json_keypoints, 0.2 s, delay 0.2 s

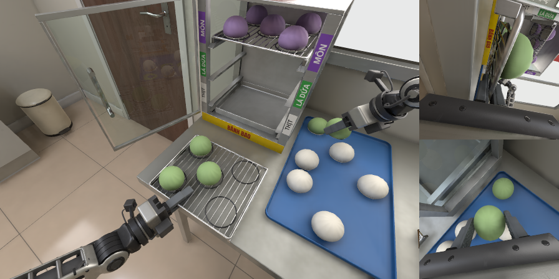R 544 -351 109, 43 20 -88, 41 -91 0, 60. L 354 73 28, 70 -72 1, -2 0 100, 5. Base. Head 3 47. Camera 120 4 489, 68 4 -73, 5 -100 0
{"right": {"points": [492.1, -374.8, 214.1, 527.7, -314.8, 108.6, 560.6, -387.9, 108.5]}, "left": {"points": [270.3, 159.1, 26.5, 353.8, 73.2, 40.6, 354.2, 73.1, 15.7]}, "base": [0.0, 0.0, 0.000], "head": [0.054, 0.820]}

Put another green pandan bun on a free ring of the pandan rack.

{"right": {"points": [439.4, -298.8, 215.1, 457.0, -231.5, 109.5, 507.9, -292.3, 109.0]}, "left": {"points": [270.1, 159.0, 26.4, 353.5, 73.1, 39.5, 354.1, 72.9, 19.5]}, "base": [-0.1, 0.0, 0.000], "head": [0.052, 0.820]}
